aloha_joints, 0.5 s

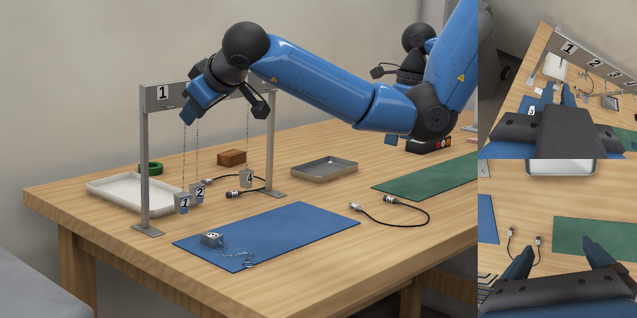R joints -27 10 102 4 -106 -168, 454 -4 131, 6 11 -99, 29 -95 -9, 94. L joints 52 18 98 43 -88 -28, 524 541 249, 76 -13 -64, 11 -94 32, 19. Torso joints 806. Camera -472 1335 542, 71 -65 -29, -67 -74 2
[0.911, 0.313, 1.711, 0.746, -1.527, -0.492, 0.20, -0.480, 0.169, 1.784, 0.070, -1.850, -2.928, 1.00, 0.806]

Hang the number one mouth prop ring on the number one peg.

[0.905, 0.333, 1.676, 0.750, -1.510, -0.607, 0.12, -0.480, 0.169, 1.783, 0.070, -1.850, -2.928, 1.00, 0.806]
